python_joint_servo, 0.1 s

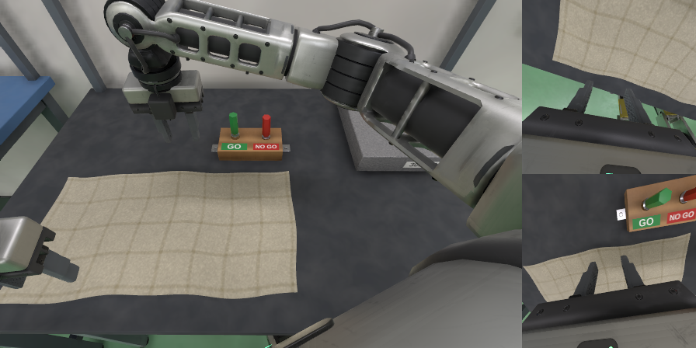R joints 76 13 -72 79 -109 101 -98, 498 -36 118, 4 -2 -100, -35 -94 0, 42. L joints 115 55 -123 136 -92 70 -119, 316 194 109, 5 0 -100, -29 -96 -1, 56. Torso joints 406. Base. Head -24 52. Camera 109 -30 452, 56 -25 -79, -41 -91 0
right.servo_j([1.330, 0.233, -1.257, 1.372, -1.904, 1.763, -1.718])
right.gripper.move(0.042)
left.servo_j([2.013, 0.953, -2.153, 2.371, -1.599, 1.228, -2.081])
left.gripper.move(0.056)
torso.move(0.406)
base.move(0.000, 0.000, 0.000)
head.move(-0.419, 0.907)

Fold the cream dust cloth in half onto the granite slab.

right.servo_j([1.299, 0.150, -1.277, 1.274, -1.919, 1.721, -1.695])
left.servo_j([1.911, 0.738, -2.136, 2.335, -1.647, 1.154, -1.935])
left.gripper.move(0.048)
head.move(-0.418, 0.905)
